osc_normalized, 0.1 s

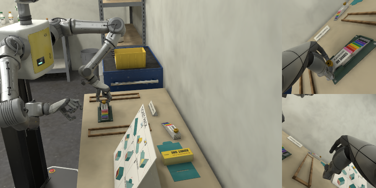R 382 -165 136, 76 18 -63, 58 26 77, 28, tips 15 20 122, 17 81 124, 7 47 80, -11 44 71. L 402 167 47, -1 0 -100, -99 -16 1, 10, tips 17 -33 122, 18 -69 123, 7 -48 68, -11 -46 60. Base. Camera 1031 -1451 856, -21 89 -40, 98 22 -2

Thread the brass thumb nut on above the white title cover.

[0.000, 0.000, 0.000, 0.000, 0.000, 0.000, 0.47, 0.000, 0.000, 0.000, 0.000, 0.000, 0.000, 0.000, 0.000, 0.000, 0.000, 0.000, 0.000, 0.000, 0.000, 0.003, 0.001, 0.000, 0.006, 1.00, 0.000, 0.028, 0.006, 0.000, -0.026, 0.010, 0.000, 0.000, 0.000, 0.000, 0.000, 0.000, 0.000, 0.000, 0.000]
